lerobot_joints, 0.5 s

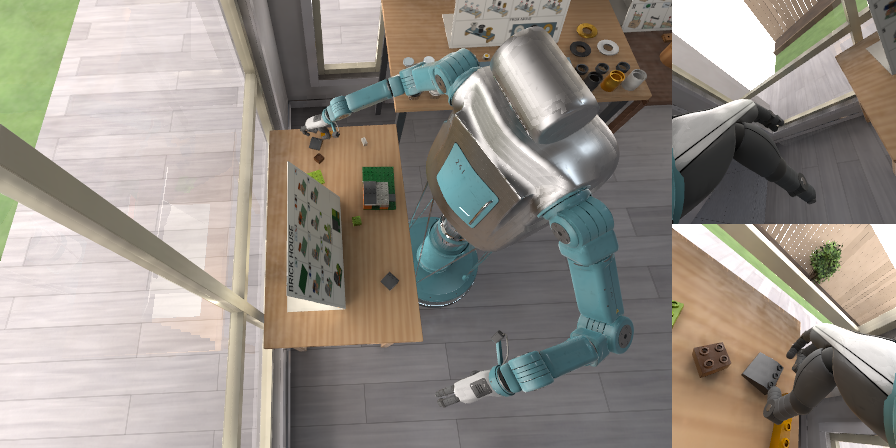R joints -13 40 10 79 21 -40 39, 335 -585 34, 0 0 -100, 76 -65 0, 34, tips 15 13 110, 15 81 111, 6 44 74. L joints -7 51 22 120 51 -78 10, 400 439 282, 0 0 -100, -100 0 0, 96, tips 15 12 123, 21 -106 124, 4 -106 125. Torso joints 402. Base. Camera 648 279 1332, -15 -34 -93, -89 45 -2
{"right_j1.pos": -13.3, "right_j2.pos": 40.1, "right_j3.pos": 10.3, "right_j4.pos": 78.8, "right_j5.pos": 20.8, "right_j6.pos": -39.7, "right_j7.pos": 38.6, "right_grip.pos": 35, "right_thumb_x.pos": 15.3, "right_thumb_y.pos": 13.1, "right_thumb_z.pos": 110.1, "right_index_x.pos": 15.0, "right_index_y.pos": 80.6, "right_index_z.pos": 111.2, "right_middle_x.pos": 6.3, "right_middle_y.pos": 43.7, "right_middle_z.pos": 74.4, "left_j1.pos": -6.9, "left_j2.pos": 50.7, "left_j3.pos": 22.0, "left_j4.pos": 119.6, "left_j5.pos": 51.1, "left_j6.pos": -77.8, "left_j7.pos": 10.4, "left_grip.pos": 100, "left_thumb_x.pos": 15.2, "left_thumb_y.pos": 12.0, "left_thumb_z.pos": 123.1, "left_index_x.pos": 21.2, "left_index_y.pos": -105.6, "left_index_z.pos": 124.2, "left_middle_x.pos": 4.1, "left_middle_y.pos": -106.2, "left_middle_z.pos": 125.3, "t1.pos": 401.9, "forward.pos": 0.0, "left.pos": 0.0, "turn_left.pos": 0.0}

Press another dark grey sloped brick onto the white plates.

{"right_j1.pos": -11.6, "right_j2.pos": 38.5, "right_j3.pos": 9.5, "right_j4.pos": 77.8, "right_j5.pos": 18.3, "right_j6.pos": -39.8, "right_j7.pos": 39.3, "right_grip.pos": 35, "right_thumb_x.pos": 15.3, "right_thumb_y.pos": 13.1, "right_thumb_z.pos": 110.2, "right_index_x.pos": 15.1, "right_index_y.pos": 80.4, "right_index_z.pos": 111.0, "right_middle_x.pos": 6.3, "right_middle_y.pos": 43.2, "right_middle_z.pos": 73.8, "left_j1.pos": -6.9, "left_j2.pos": 50.7, "left_j3.pos": 21.9, "left_j4.pos": 119.6, "left_j5.pos": 51.1, "left_j6.pos": -77.8, "left_j7.pos": 10.3, "left_grip.pos": 100, "left_thumb_x.pos": 15.2, "left_thumb_y.pos": 12.0, "left_thumb_z.pos": 123.1, "left_index_x.pos": 21.2, "left_index_y.pos": -105.6, "left_index_z.pos": 124.2, "left_middle_x.pos": 4.1, "left_middle_y.pos": -106.2, "left_middle_z.pos": 125.3, "t1.pos": 401.9, "forward.pos": 0.0, "left.pos": -0.1, "turn_left.pos": 0.0}
